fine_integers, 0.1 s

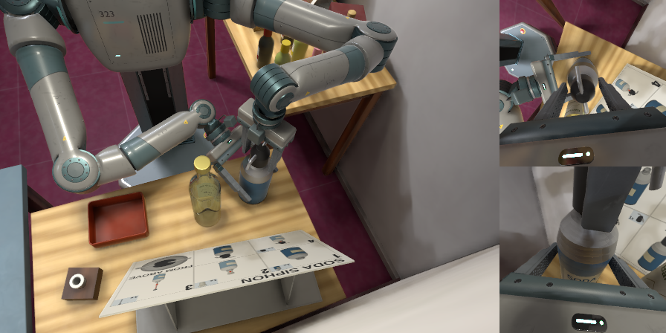R 525 270 85, 71 53 -47, 60 -80 0, 115. L 509 257 208, 0 0 -100, 80 60 0, 74. Base. Camera 906 79 922, -46 18 -87, 24 97 8
52489,26984,8486,-23236,-7716,-13934,11470,50912,25747,20849,-14014,-28098,56,7402,0,0,0

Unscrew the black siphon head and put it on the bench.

52467,26934,8467,-23202,-7713,-13977,11470,50927,25789,20841,-14020,-28119,13,7402,-4,7,5
